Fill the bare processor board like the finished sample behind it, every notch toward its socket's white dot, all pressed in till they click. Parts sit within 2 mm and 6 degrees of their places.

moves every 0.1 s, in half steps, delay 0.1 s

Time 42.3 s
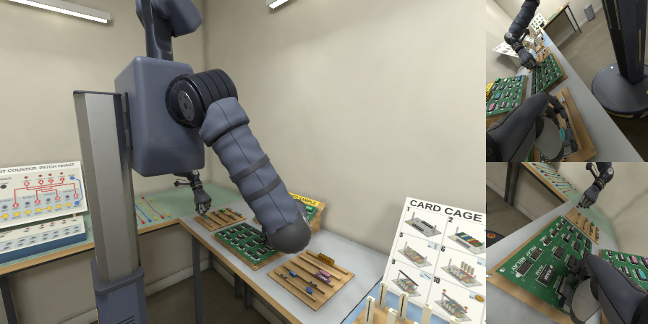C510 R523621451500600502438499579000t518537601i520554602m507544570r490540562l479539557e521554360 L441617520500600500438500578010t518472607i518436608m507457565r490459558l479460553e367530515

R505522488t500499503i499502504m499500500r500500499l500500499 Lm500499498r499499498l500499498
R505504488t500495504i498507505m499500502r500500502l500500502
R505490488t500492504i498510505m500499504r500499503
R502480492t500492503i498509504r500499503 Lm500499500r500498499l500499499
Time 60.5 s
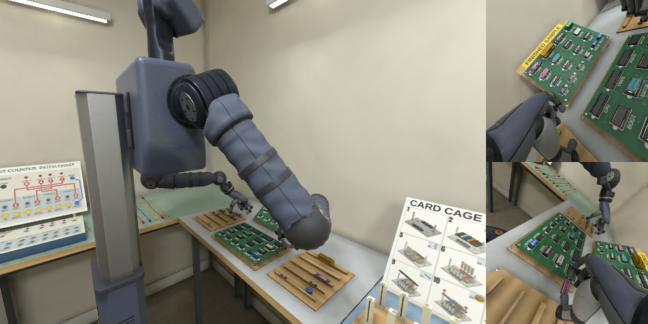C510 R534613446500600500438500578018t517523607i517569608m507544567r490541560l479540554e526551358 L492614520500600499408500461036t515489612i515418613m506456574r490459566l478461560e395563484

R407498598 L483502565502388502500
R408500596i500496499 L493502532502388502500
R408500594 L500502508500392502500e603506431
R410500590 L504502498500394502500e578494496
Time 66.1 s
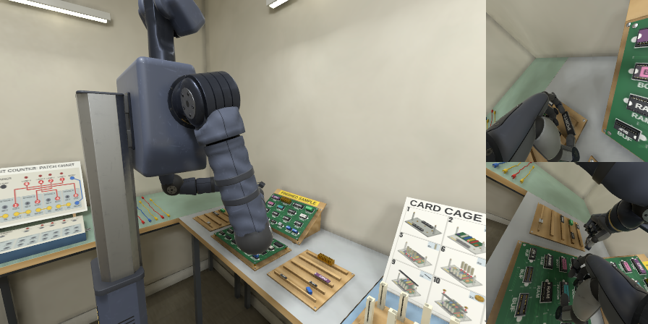C510 R501614469499600500500500600021t517522606i517571608m506544574r490540566l479539560e492566363 L497613519500600501496501400029t517483607i516423608m506455563r490457556l478458551e413564485

R558500374498612498500e380494414 L542498416498610500500e454484546
R558504374498612500500e413484432 L542500418498610500500e469476559
R558504376498612500500e438484449 L544500418498610498500e489470568
R556502376498612498500e451486468 L544500418498610498500e511464573
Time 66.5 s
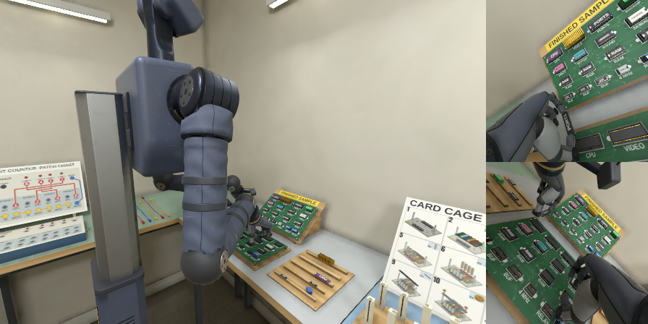C510 R513614442499600501576500566021t517522606i517571608m506544574r490540566l479539560e471563346 L506613500499600500423499437029t517483607i516423608m506455563r490457556l478458551e407559497

R556500378496612498500e473490481 L544500418498610498500e537458576
R551502386498612500500e498498496 L544500418498610498500
R547502400498610500500e516506511 L544498422498608500500
R533502429496604500500e529514533 L539498432498602500500
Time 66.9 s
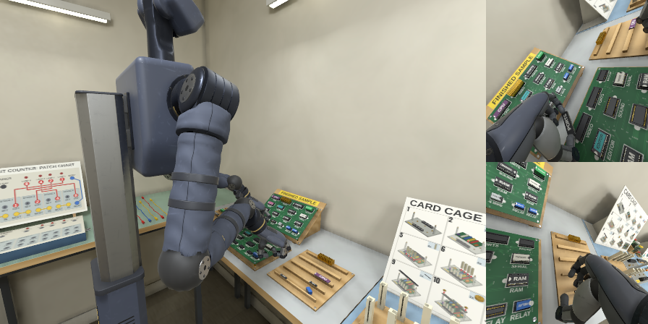C510 R525614416500600501599500486021t517522606i517571608m506544574r490540566l479539560e470562344 L515613481499600501401499516029t517483607i516423608m506455563r490457556l478458551e420549512

R518502463498596502500e515520565 L537498440498594500500e597454524
R507502484498580502500e493518576 L528502455498576498500
R500502496498560502500 L519508469498556498500
R498502500498534500500 L509514484498534500500
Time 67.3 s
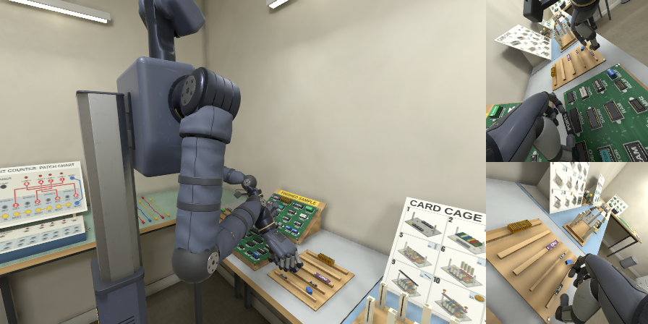C510 R529614408500600501570501428021t517522606i517571608m506544574r490540566l479539560e470566358 L521614469500600501431500572029t517483607i516423608m506455563r490457556l478458551e437542514

R498504500498512500500 L504520494
R500504500 L502518498500502500500
L502510498
hold
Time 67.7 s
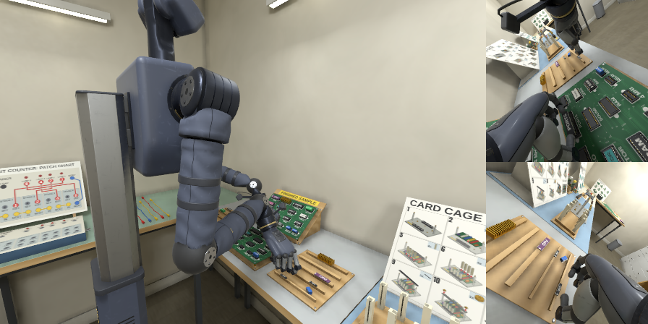C510 R529615408500600500562500421021t517522606i517571608m506544574r490540566l479539560e469566360 L522618468500600500438500579029t517483607i516423608m506455563r490457556l478458551e439543511

hold
R500506502500502500500 L498502502
R500514502 L498504500500502500500
R498520502500502500500 L500506500
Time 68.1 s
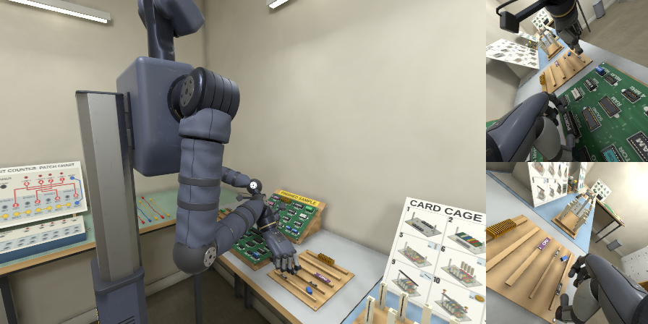C510 R529616408500600500561500421021t517522606i517571608m506544574r490540566l479539560e469566361 L522618468500600500439500579029t517483607i516423608m506455563r490457556l478458551e439543511

R498524504 L500506500
R500526502 L500506500
R500522500t501504500i501496500 L500506500t499495499i501507498m500500499
R500514500t501505500i501495500 L500502500t499498500i500502500m500500499
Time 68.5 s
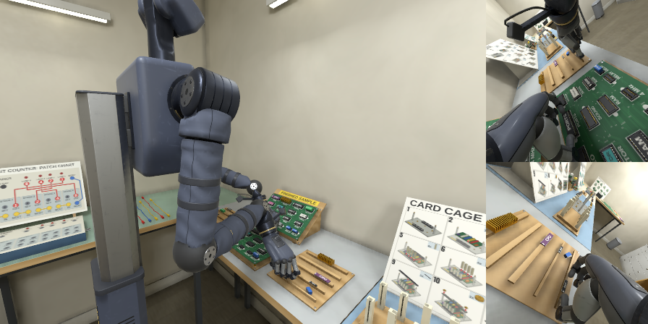C510 R529621409500600500561500421021t517522606i517571608m506544574r490540566l479539560e469566362 L522619468500600500439500579029t517483607i516423608m506455563r490457556l478458551e440543511

R500508500 L500498500t500501500i500499500m500500501
Ri500495500 L500494500t500502500i499497501m500500501
Rt500502500i500495500 L500488500t500498499i500502499m500501511r500503510l501503509
L500488502t500495499i500505499m500501509r500503509l501503508
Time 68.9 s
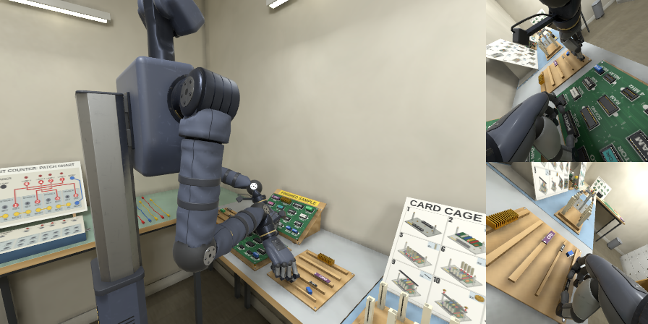C510 R529622409500600500561500421013t518527606i518566608m506544574r490540566l479539560e469566362 L522619468500600500439500579031t516484607i516421608m506455564r490457556l478458551e439543511

Rt500503500 Lt500492498i501508497m500501505r500501505l501502504
Rt500500499r500500499 L500498502t501495500i501504500m500500503r500500503l500500502
Rt500502498i501497498m500500498r500500497l500500498 L500500502i501504501
R500500500m501500497l501500497 L500504502i500503501l500500502
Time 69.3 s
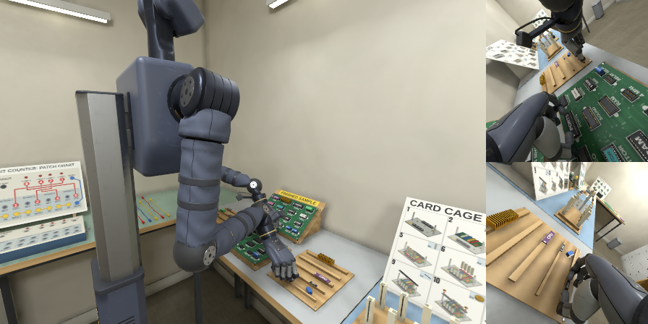C510 R529622409500600500561500421012t517527606i518564608m506544574r490540566l479539560e469566362 L522617468500600500439500579020t517477606i517428607m506457572r490460564l479461558e439543512

R500496500t500504499i500495498r500500497 L498508502m500500501
R500486500i500494498m500500497r500500497l501501497 L498510500t500501500i500501500
R500480500t500504499i501494498m500500497 L500514500t500498499i501503499
R500478500t500505498i501493498m500500497r500500497l500500498 L500522500i500500501
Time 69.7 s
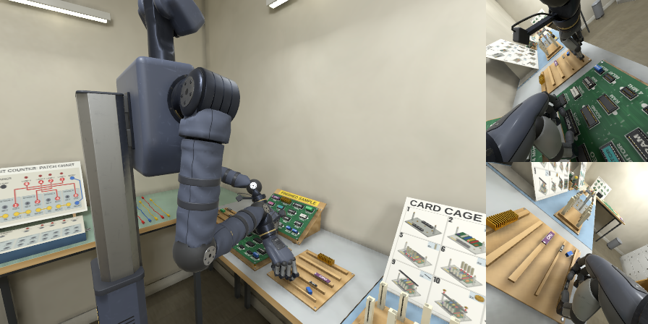C510 R529620409500600500561500421011t518528607i518564608m506544570r491540562l479540556e469566362 L522619468500600500439500579018t517477607i517431607m506457574r490460566l479461559e439543511

R500478500t500506497m500500497r500500497l500500498 L498532502i500502500
R500488500 L496538502t500496500i500503500m500500497r500499498l500500498
Ri501493497m500500497r499501497l500501498 L496542502t500495500i500505500r500500497l501500497
R506502502 L496542502m500500497
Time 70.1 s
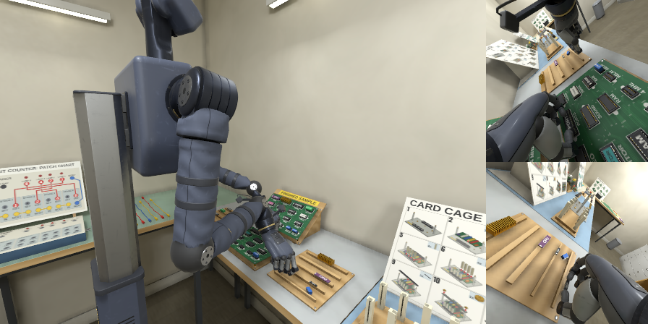C510 R528616408500600500561500421011t518528607i517564608m506544567r491540559l479540554e468566361 L522620468501600500439501579015t517475604i518433605m506457573r490460565l479461558e440544510

Rm500500497l500501498 L496540502m500500498r500500498
L494524504t500500503i500500503m500500499
Rm500501498r500501499 L492506506t500505504i499494504m500500502r500500502l500500502
L494492506t499509504i498491504m500500504
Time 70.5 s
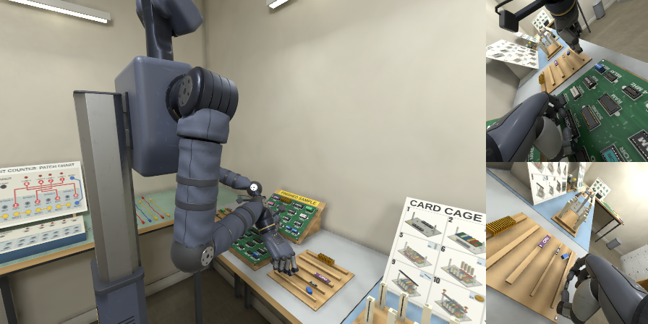C510 R528617408500600500561500421011t518528607i517564608m506544564r490541557l478541552e468566361 L523620468501600500439501579010t517471603i518435605m506457570r490460562l479461557e439544510

L494480504t499510504i498490503
Rr500502499l500501499 L498482500t500507501i499492501r500500502l500500502
Lt500502500i500497500
L500498498i500500499
